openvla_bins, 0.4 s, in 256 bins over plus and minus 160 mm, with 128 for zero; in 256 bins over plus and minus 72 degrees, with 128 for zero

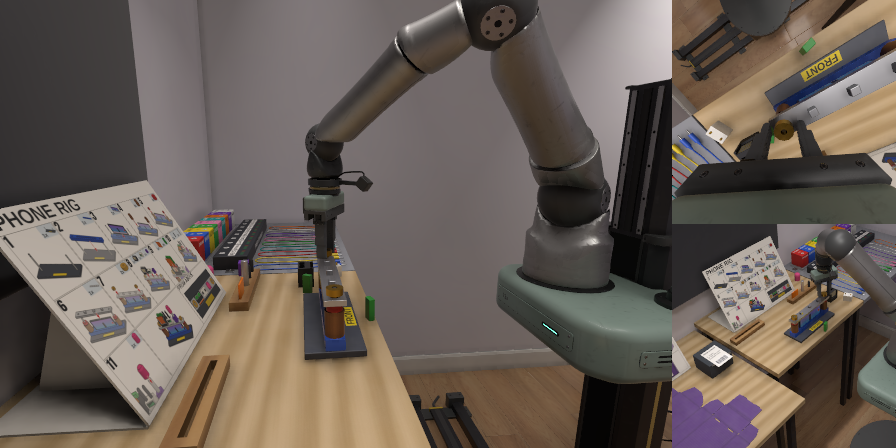R -22 55 790, 1 98 20, -35 19 -92, 36. Base. Camera 1129, -1 -98 -20

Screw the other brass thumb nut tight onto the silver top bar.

128 128 128 128 66 115 83 128 128 128
